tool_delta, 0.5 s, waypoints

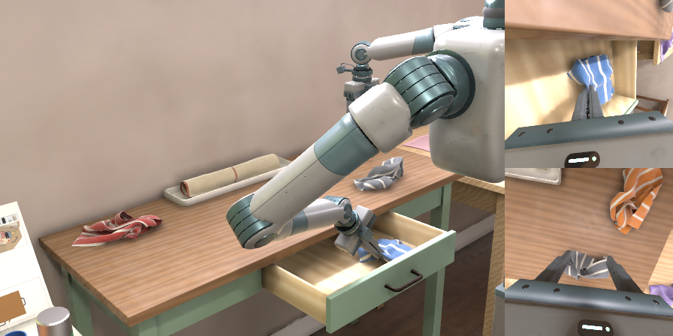R 348 594 1976, 0 100 0, 77 0 63, 88. L 326 835 1532, 53 73 43, 57 -68 46, 3. Base. Camera 1622, -1 34 94, 100 4 0

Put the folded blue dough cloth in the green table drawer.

R500501500 L499482492496500500499
